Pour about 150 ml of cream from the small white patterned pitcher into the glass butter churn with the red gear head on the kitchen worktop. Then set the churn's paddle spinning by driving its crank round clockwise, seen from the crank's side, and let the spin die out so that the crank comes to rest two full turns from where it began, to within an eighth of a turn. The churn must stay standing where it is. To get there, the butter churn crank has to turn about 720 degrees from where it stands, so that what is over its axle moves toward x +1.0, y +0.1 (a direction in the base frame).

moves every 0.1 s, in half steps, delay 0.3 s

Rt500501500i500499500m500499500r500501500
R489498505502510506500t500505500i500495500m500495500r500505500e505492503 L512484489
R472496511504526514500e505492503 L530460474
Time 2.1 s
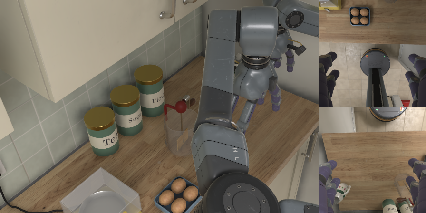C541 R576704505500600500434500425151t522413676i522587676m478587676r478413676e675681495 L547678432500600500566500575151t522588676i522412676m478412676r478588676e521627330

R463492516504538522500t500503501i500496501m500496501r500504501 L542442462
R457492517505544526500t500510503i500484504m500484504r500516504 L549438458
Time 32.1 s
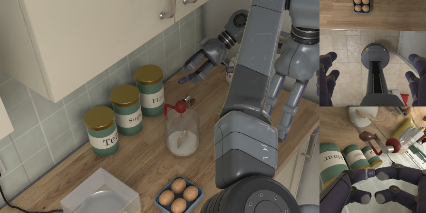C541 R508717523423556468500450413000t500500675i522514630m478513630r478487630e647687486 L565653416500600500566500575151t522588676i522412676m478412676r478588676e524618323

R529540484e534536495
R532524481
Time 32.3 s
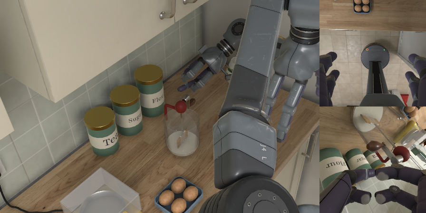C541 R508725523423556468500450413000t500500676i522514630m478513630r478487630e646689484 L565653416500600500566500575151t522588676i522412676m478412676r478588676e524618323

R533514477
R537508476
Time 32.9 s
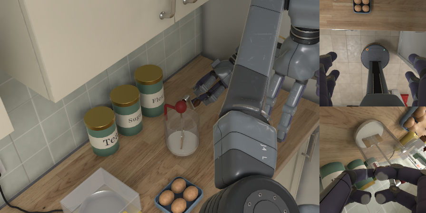C541 R519734517423556469499451413000t500499676i522513630m478513630r478487630e659699484 L565653416500600500566500575151t522588676i522412676m478412676r478588676e524618323

R517418487
R489416505
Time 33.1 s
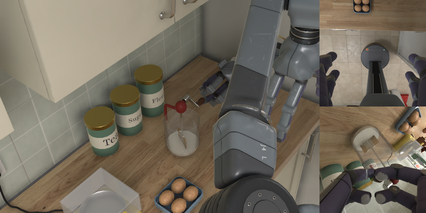C541 R524731513423556469499451413000t500499676i522513630m478513630r478487630e667701485 L565653416500600500566500575151t522588676i522412676m478412676r478588676e524618323

R462428522t499502499
R443450533
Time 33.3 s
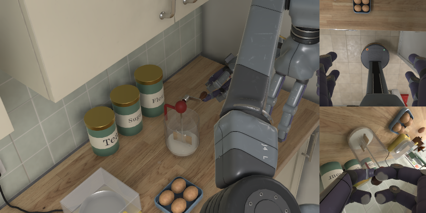C541 R528723511423556469499451413000t500499677i522513630m478513630r478487630e674700487 L566653416500600500566500575151t522588676i522412676m478412676r478588676e524618323

R432476542
R431508545t500499500
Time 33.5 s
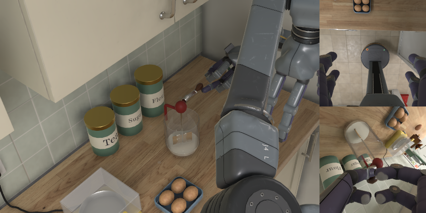C541 R526714512423556469499451413000t501500677i522513630m478513630r478487630e673696488 L566653416500600500566500575151t522588676i522412676m478412676r478588676e524618323

R438536541
R456562528t500498500
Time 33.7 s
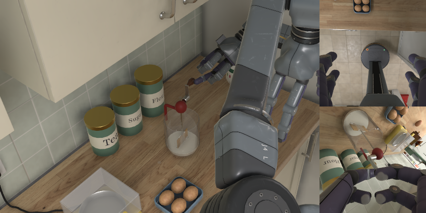C541 R519709516423556468500450413000t500502676i522513630m478513630r478487630e665692489 L565653416500600500566500575151t522588676i522412676m478412676r478588676e524618323

R477580514502502499500
R504586499t500498501
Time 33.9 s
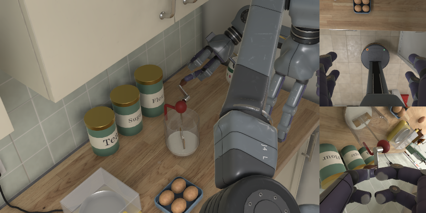C541 R512711521424556467500450414000t500502675i522513630m478513630r478487630e654689488 L565653416500600500566500575151t522588676i522412676m478412676r478588676e524618323

R529578484t500498501
R551558472
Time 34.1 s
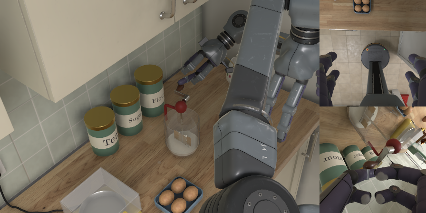C541 R508718524424556467501450414000t500501675i522513630m478513630r478487630e646687485 L565653416500600500566500575151t522588676i522412676m478412676r478588676e524618323

R566532460
R571502455e597542506
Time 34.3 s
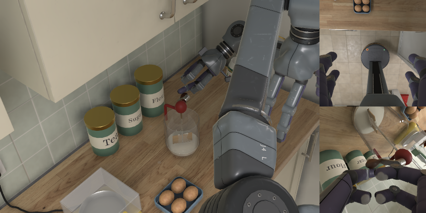C541 R509728523424556468500450413000t500500676i522513630m478513630r478487630e645689483 L565653416500600500566500575151t522588676i522412676m478412676r478588676e524618323

R565470456
R549442467t501501500
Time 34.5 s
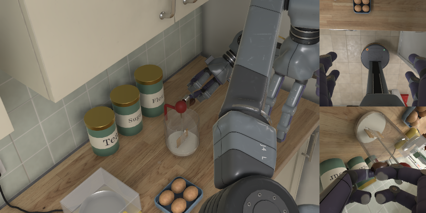C541 R515733519423556469499451413000t500499676i522513630m478513630r478487630e653696484 L565653416500600500566500575151t522588676i522412676m478412676r478588676e524618323

R529422478
R503416495t501502499
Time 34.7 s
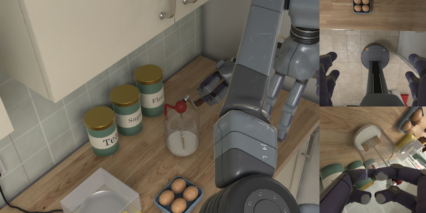C541 R523732514423556469499451413000t500498677i522513630m478513630r478487630e664700484 L566653416500600500566500575151t522588676i522412676m478412676r478588676e524618323

R477418514
R456436530t500502499
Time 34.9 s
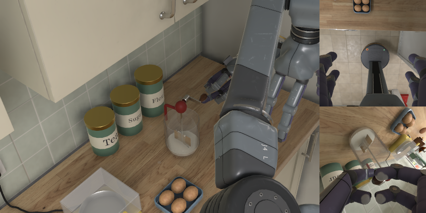C541 R528725511423556469499451413000t500498677i522513630m478513630r478487630e672701486 L566653416500600500566500575151t522588676i522412676m478412676r478588676e524618323

R438458539
R430490543t499501500
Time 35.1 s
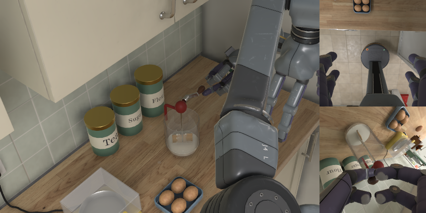C541 R527716511423556469499451413000t501499676i522513630m478513630r478487630e674698488 L566653416500600500566500575151t522588676i522412676m478412676r478588676e524618323

R432522542t499500500
R445550535t499499500
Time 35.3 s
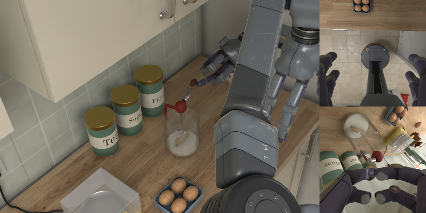C541 R522710515423556468500450413000t501501676i522513630m478513630r478487630e667694489 L566653416500600500566500575151t522588676i522412676m478412676r478588676e524618323

R463570524
R488582509t499498501
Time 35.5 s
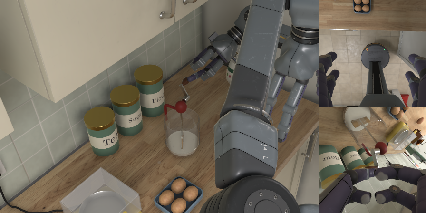C541 R514710520424556467500450413000t501502675i522513630m478513630r478487630e657690488 L565653416500600500566500575151t522588676i522412676m478412676r478588676e524618323

R514584492
R532570481t500498501
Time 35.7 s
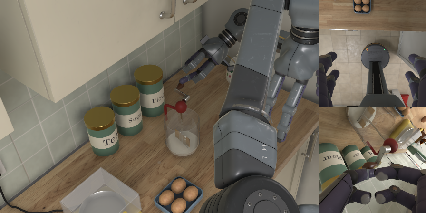C541 R508716523424556467501450413000t500502675i522513630m478513630r478487630e647687486 L565653416500600500566500575151t522588676i522412676m478412676r478588676e524618323

R538542480
R525508485
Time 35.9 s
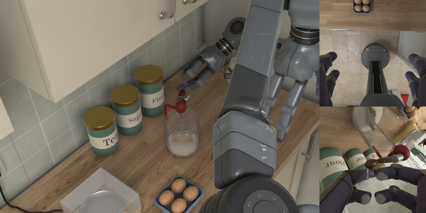C541 R508725523424556468500450413000t499501676i522513630m478513630r478487630e644688483 L565653416500600500566500575151t522588676i522412676m478412676r478588676e524618323

R501474498
R489440505
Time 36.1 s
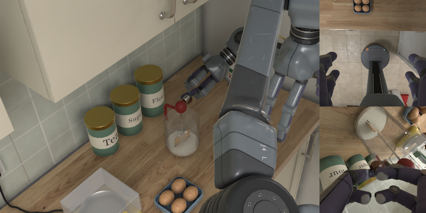C541 R511731522424556468500450413000t499500676i522513630m478513630r478487630e649694483 L565653416500600500566500575151t522588676i522412676m478412676r478588676e524618323

R493416504t501501500
R514406498
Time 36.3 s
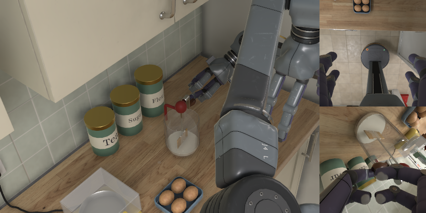C541 R514732520423556469500451413000t499498677i522513630m478513630r478487630e653696483 L566653416500600500566500575151t522588676i522412676m478412676r478588676e524618323

R541408491
R561414488e559496522
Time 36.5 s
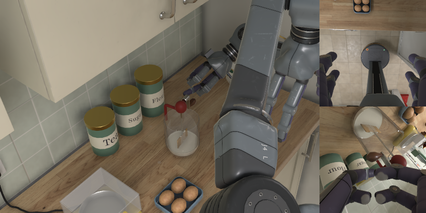C541 R512724521423556469500450413000t500499677i522513630m478513630r478487630e652694484 L565653416500600500566500575151t522588676i522412676m478412676r478588676e524618323

R568420484
R566424485
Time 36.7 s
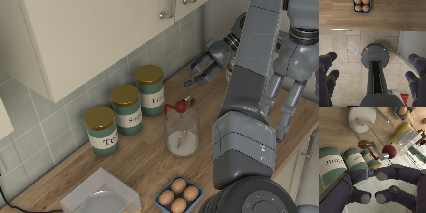C541 R514713520423556469499451413000t500499677i522513630m478513630r478487630e654691487 L565653416500600500566500575151t522588676i522412676m478412676r478588676e524618323

R561428486
R543448489
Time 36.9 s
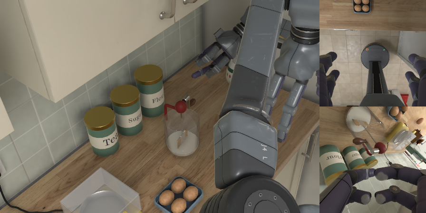C541 R522704519423556469499451413000t500499677i522513630m478513630r478487630e661690489 L566653416500600500566500575151t522588676i522412676m478412676r478588676e524618323

R521476494
hold
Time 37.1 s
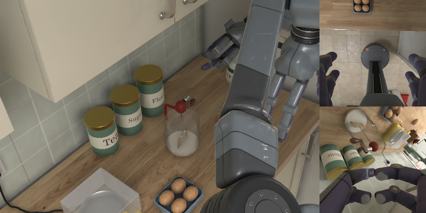C541 R529696517423556469499451413000t500499677i522513630m478513630r478487630e669689492 L566653416500600500566500575151t522588676i522412676m478412676r478588676e524618323

hold
R498502501
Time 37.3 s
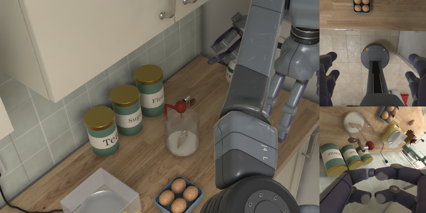C541 R533691516423556469499451413000t500499677i522513630m478513630r478487630e674688493 L566653416500600500566500575151t522588676i522412676m478412676r478588676e524618323

hold
Rm500500501r500500501
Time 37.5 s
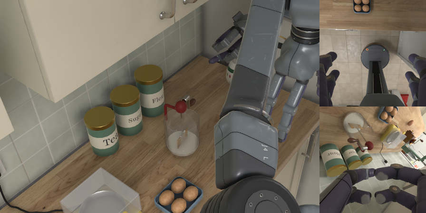C541 R533691516423556469499451413000t500499677i522513630m478513630r478487630e674687493 L566653416500600500566500575151t522588676i522412676m478412676r478588676e524618323

Rt503488504i500504513m500504513r500496513
Rt507465508i500524536m500524536r500477536
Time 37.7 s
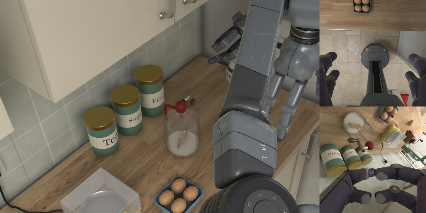C541 R533691516423556468500450413000t500499677i522513630m478513630r478487630e674688493 L565653416500600500566500575151t522588676i522412676m478412676r478588676e524618323

Rt516434504i500555544m500554544r500446544
Rt516431496i500567529m500567529r500433529
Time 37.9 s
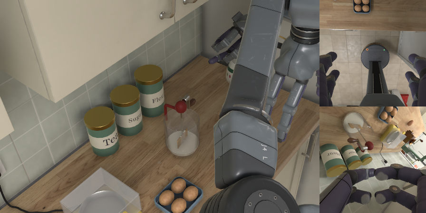C541 R533691516423556468500450413000t501499677i522513631m478513631r478486631e674688493 L565653416500600500566500575151t522588676i522412676m478412676r478588676e524618323

Rt510458494
Rt507477493i500523499m500524499r500476499
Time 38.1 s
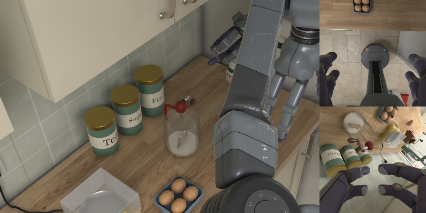C541 R533691516423556468500450413033t506475683i522527657m478527657r478474657e674688493 L566653416500600500566500575151t522588676i522412676m478412676r478588676e524618323

Ri500507499
Rt503493497
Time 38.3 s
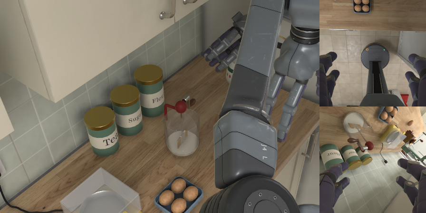C541 R533691516423556468500450413128t517427681i522574678m478574678r478426678e674688493 L565653416500600500566500575151t522588676i522412676m478412676r478588676e524618323

hold
Rt500499500
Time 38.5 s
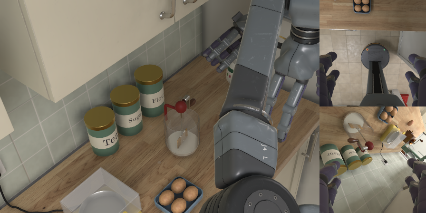C541 R533691516423556468500450413151t521416678i522586676m478587676r478413676e674688493 L565653416500600500566500575151t522588676i522412676m478412676r478588676e524618323

hold
Rt500501500
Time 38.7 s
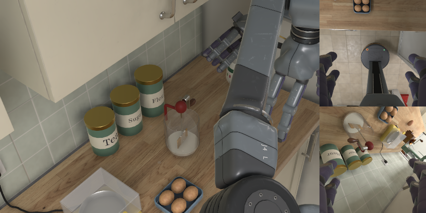C541 R533691516423556468500450413151t522412676i522587676m478588676r478412676e674688493 L565653416500600500566500575151t522588676i522412676m478412676r478588676e524618323

hold
hold
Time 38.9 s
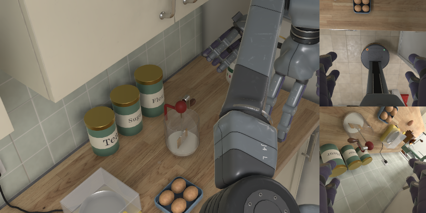C541 R533691516423556468500450413151t522412676i522587676m478588676r478412676e674688493 L565653416500600500566500575151t522588676i522412676m478412676r478588676e524618323

hold
hold
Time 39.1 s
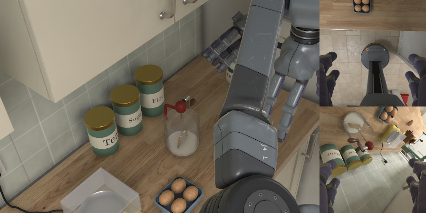C541 R533691516423556468500450413151t522412676i522587676m478588676r478412676e674688493 L565653416500600500566500575151t522588676i522412676m478412676r478588676e524618323

hold
hold
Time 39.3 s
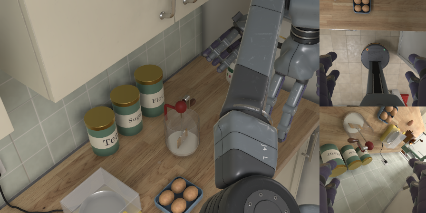C541 R533691516423556468500450413151t522413676i522587676m478588676r478412676e674688493 L565653416500600500566500575151t522588676i522412676m478412676r478588676e524618323

hold
hold
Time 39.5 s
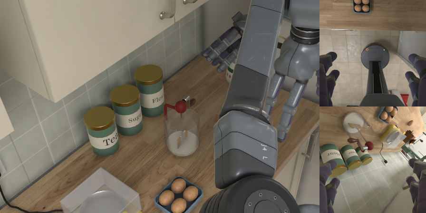C541 R533691516423556468500450413151t522413676i522587676m478588676r478412676e674688493 L565653416500600500566500575151t522588676i522412676m478412676r478588676e524618323

hold
hold
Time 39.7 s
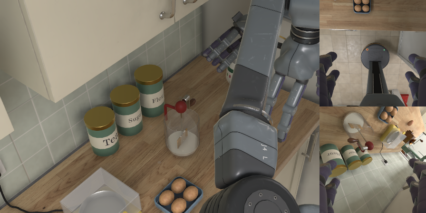C541 R533691516423556468500450413151t522413676i522587676m478588676r478412676e674688493 L565653416500600500566500575151t522588676i522412676m478412676r478588676e524618323

hold
hold
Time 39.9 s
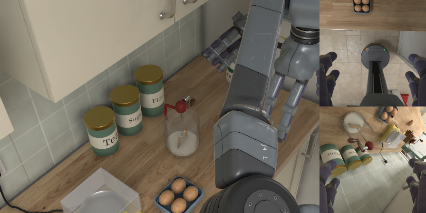C541 R533691516423556468500450413151t522413676i522587676m478588676r478412676e674688493 L565653416500600500566500575151t522588676i522412676m478412676r478588676e524618323

done
